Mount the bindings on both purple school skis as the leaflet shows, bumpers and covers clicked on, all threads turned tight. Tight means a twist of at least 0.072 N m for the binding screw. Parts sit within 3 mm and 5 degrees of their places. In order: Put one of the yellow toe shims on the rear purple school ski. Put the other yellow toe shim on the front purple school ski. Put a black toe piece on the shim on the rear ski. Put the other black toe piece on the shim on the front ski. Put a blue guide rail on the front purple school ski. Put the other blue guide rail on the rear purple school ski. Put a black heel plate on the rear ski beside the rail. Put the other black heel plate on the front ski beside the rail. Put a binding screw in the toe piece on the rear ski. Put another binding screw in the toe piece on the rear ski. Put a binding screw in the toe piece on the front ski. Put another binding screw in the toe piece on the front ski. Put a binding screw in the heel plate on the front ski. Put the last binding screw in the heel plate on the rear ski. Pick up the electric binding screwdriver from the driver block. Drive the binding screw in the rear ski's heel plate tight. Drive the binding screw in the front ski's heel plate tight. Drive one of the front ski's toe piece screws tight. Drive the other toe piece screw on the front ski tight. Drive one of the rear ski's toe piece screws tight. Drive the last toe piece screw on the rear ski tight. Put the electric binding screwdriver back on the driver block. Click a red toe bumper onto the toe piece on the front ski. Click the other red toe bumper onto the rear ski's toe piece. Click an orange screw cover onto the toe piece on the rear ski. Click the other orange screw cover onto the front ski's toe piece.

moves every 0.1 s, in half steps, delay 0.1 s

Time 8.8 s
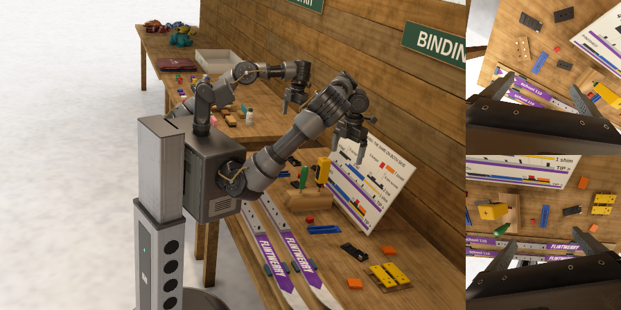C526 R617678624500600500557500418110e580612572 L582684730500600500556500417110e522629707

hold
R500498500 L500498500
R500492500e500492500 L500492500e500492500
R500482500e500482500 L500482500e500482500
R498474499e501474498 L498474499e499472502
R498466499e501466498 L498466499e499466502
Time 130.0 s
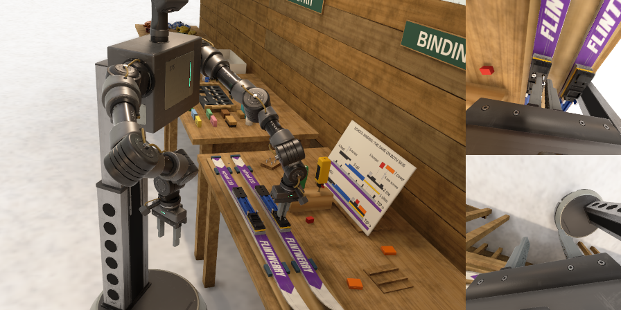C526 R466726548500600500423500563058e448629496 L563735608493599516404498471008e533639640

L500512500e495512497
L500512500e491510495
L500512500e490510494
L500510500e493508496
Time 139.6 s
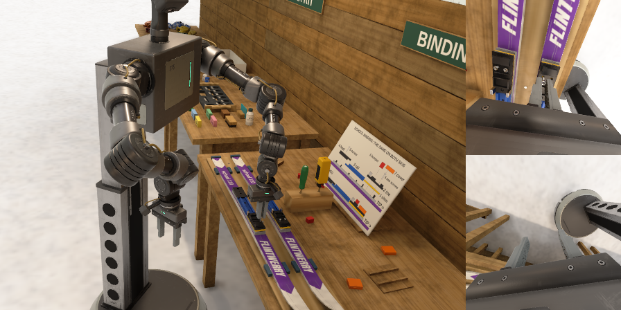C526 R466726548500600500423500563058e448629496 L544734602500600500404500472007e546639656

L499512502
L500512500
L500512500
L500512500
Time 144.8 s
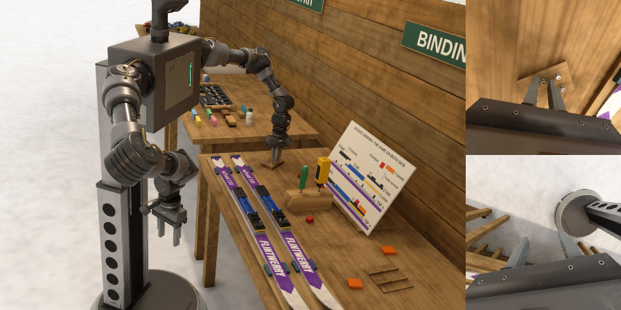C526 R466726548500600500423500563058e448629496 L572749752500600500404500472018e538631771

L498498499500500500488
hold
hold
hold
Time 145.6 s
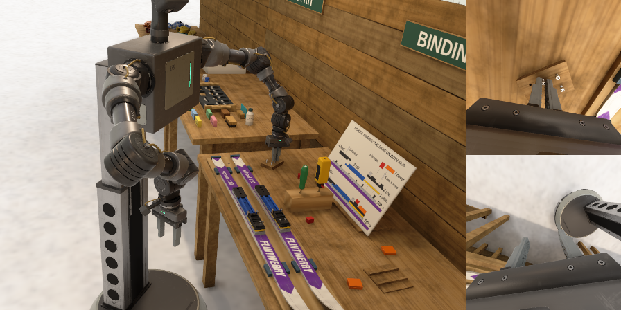C526 R466726548500600500423500563058e448629496 L572748752500600500404500472008e538630771

L499456495
L496460484
L490468457
L486474429
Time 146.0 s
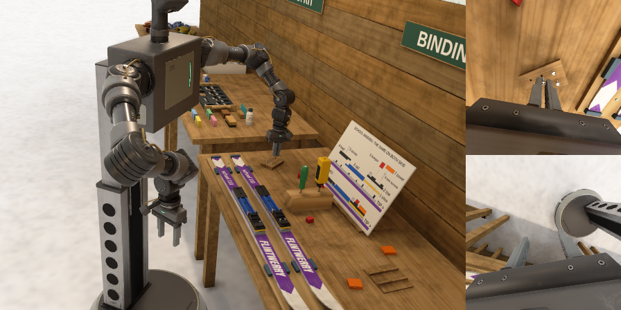C526 R465726548500600500423500563058e448629496 L571740748500600500404500472008e537626774

L480478400e528496472
L476478384e538500460
L473480373e545506448
L474482371e550512434
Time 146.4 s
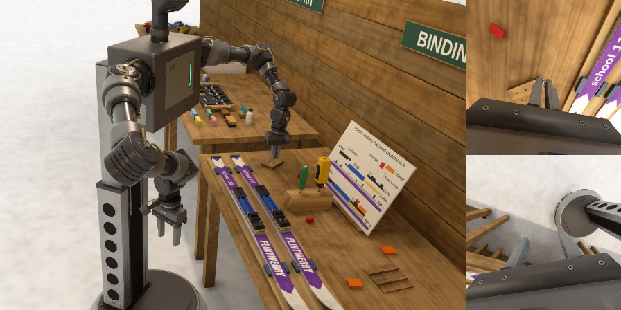C526 R466726548500600500423500563058e448629496 L566735726500600500404500472008e543626767

L473484373e554510425
L473486373e554514413
L473488373e551514405
L472488370e550514392
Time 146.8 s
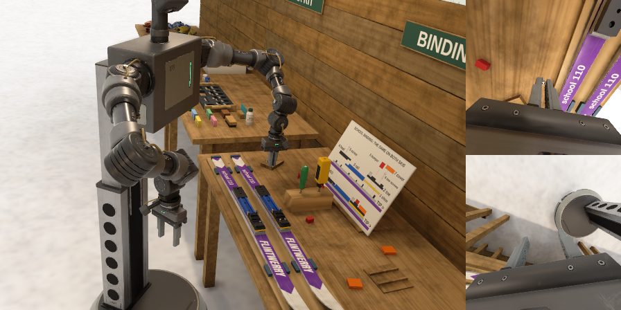C526 R466726548500600500423500563058e448628496 L561733699500600500404500472008e554629750

L472488370
L471488372
L471490372
L472492370e523510370
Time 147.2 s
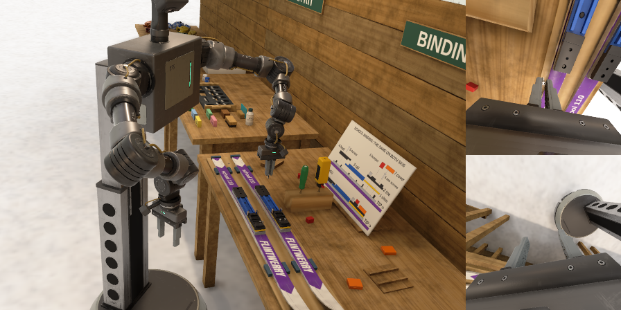C526 R466726548500600500423500563058e448629496 L556730676500600500404500472008e560631732

L474492371e515504367
L474492371
L472494370
L470496369
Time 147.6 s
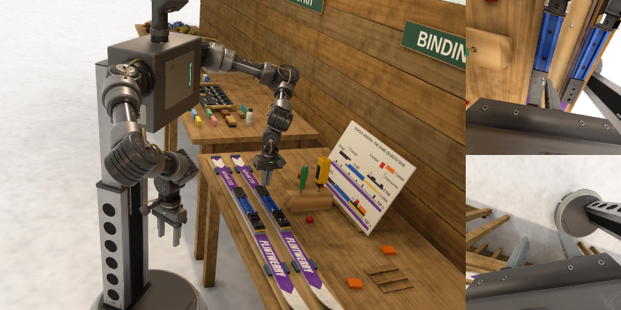C526 R466726548500600500423500563058e448629496 L549729646500600500404500472008e563634699

L471498372
L471500372
L472502370e460500372
L474504375
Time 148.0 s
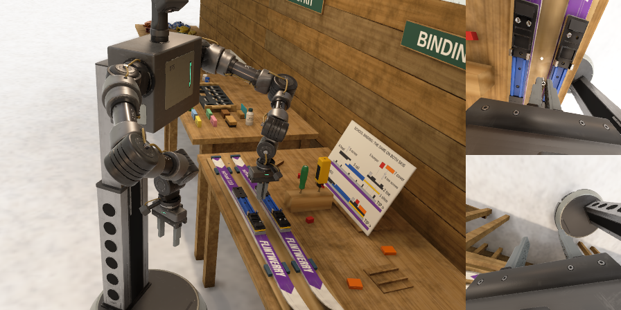C526 R466726548500600500423500563058e448629496 L543729620499600500404499472008e557635673

L479508390499500497500
L482514413
L489522445
L495526474
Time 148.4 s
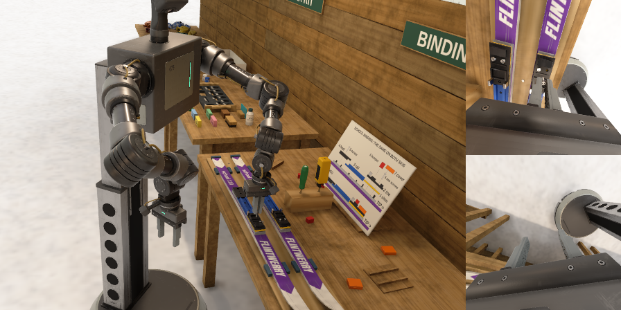C526 R465726548500600500423500563058e448629496 L539732601500600500404500472008e547637655

L500518493
hold
hold
hold
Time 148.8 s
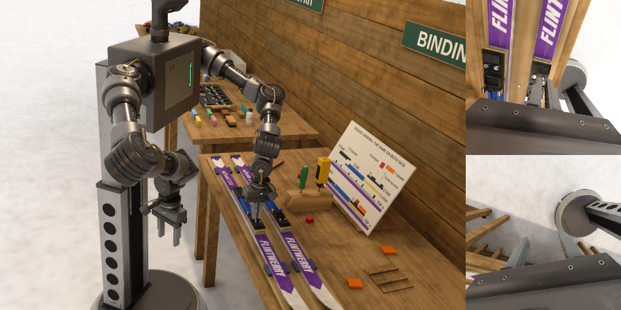C526 R466726548500600500423500563058e448629496 L539734600500600500404500472008e545639654

hold
L500500500500500504500
L500502500498500511500
L499504502498500511500
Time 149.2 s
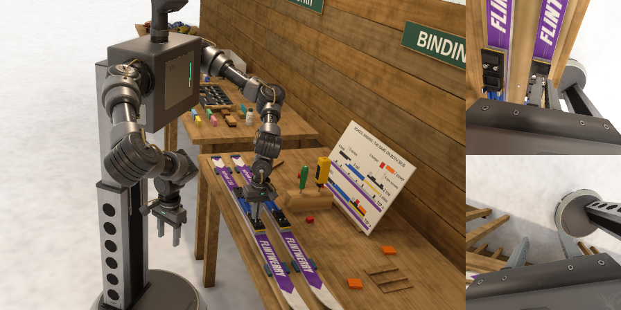C526 R465726548500600500423500563058e448629496 L539734600497600499404497472008e546639655

L499508502
L499510502
L500512500
L500512500
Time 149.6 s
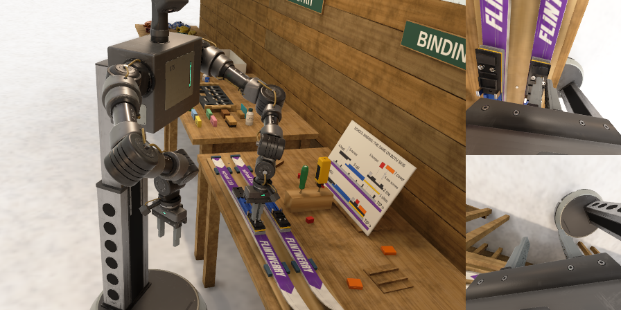C526 R466726548500600500423500563058e448629496 L539736600495600499404495472008e545640655

L500512500
L500510500
L500506500
hold
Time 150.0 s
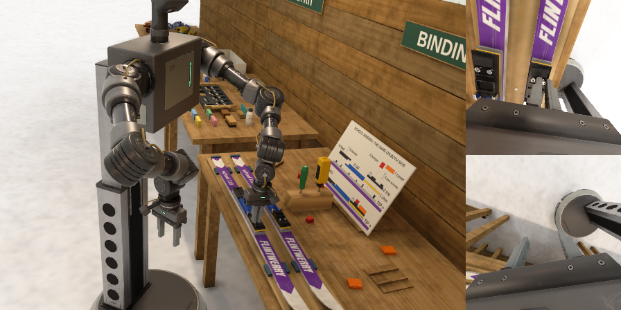C526 R466726548500600500423500563058e448629496 L539738600495600499404495472008e545642655

hold
L499500502500500500508
hold
hold
hold
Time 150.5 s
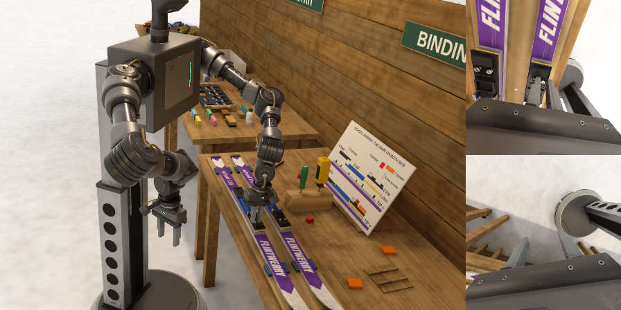C526 R466726548500600500423500563058e448629496 L539738600495600499404495472016e545642655

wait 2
L501488505
L503478515
L507476544500500500503
L512484574
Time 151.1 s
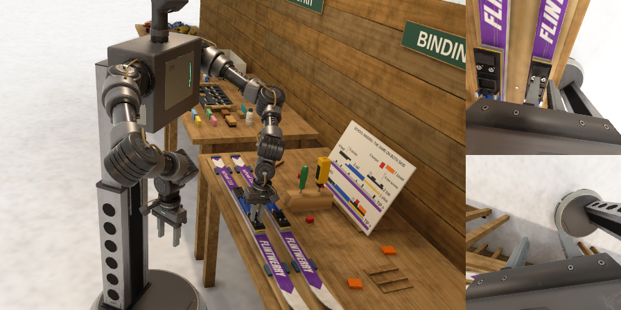C526 R466726548500600500423500563058e448629496 L539736602495600499404495472016e548640659

L517490605500502500500e553488596
L519494625e553488615
L519498637502504501500e547492625
L519502637500504500500e536496628
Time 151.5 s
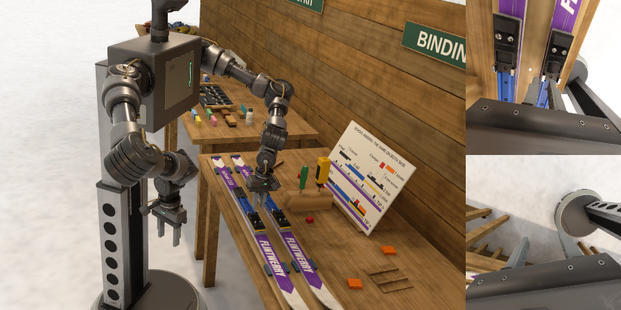C526 R466726548500600500423500563058e448629496 L543734624495600499404495473019e559638681

L519502637500506500500e528490630
L520502635500506500500
L519504634500506500500
L519506634500506500500
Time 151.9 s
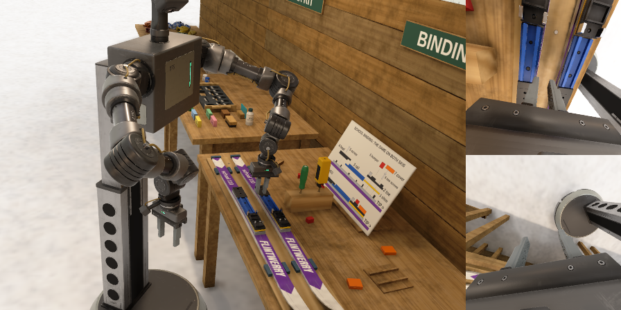C526 R466726548500600500423500563058e448629496 L547734652496600499403496477019e563637708

L519506637501506498500
L519506634501506498500e482482624
L518506636501508498500e474478624
L520506632501508498500e465478623
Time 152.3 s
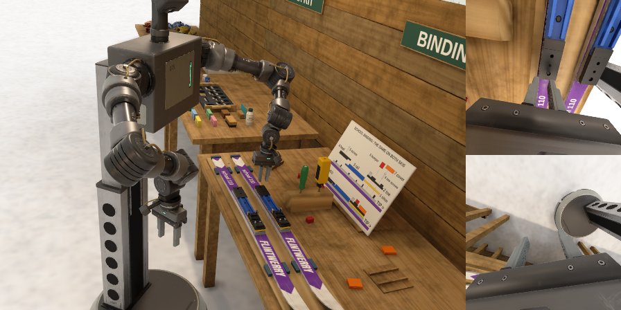C526 R466726548500600500423500563058e448629496 L551735679497600499402497481019e559634734

L520506635501508498500e454482621
L517508633500510500500e448482611
L519510637499510497500e440480609
L519510634499510497500e439480596
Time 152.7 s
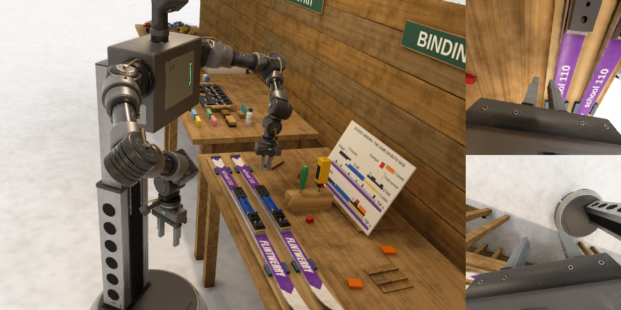C526 R466726548500600500423500563058e448629496 L555737707497600500401497488019e549630758

L519510634499508497500e438480586
L519512630501508498500e440482574
L516514626501508498500e445484563
L516514614501508498500e453488549
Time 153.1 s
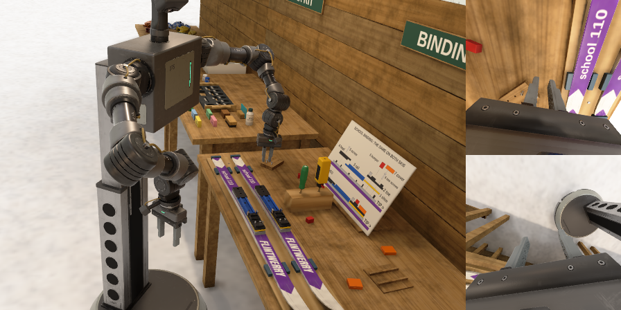C526 R465726548500600500423500563058e448628496 L559739734499600500400499494019e537626774

L514516587499506497500e472494528
L509516559e485498514
L504510528e491504507
Le496502502
